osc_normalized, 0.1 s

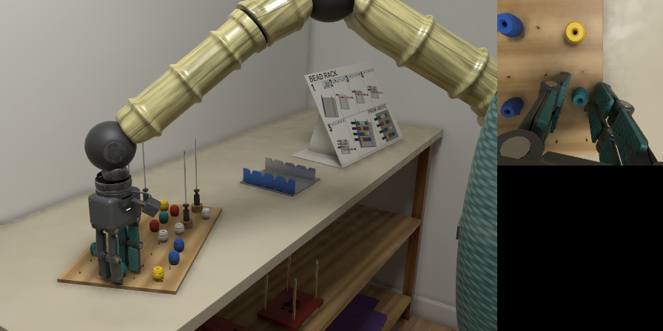R 748 257 33, 0 1 -100, 0 100 1, 36. Base. Camera 97 914 541, 47 -82 -33, -87 -50 1

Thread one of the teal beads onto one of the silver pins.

[-0.002, -0.001, -0.001, 0.000, 0.000, 0.000, 1.00, 0.000, 0.000, 0.000]
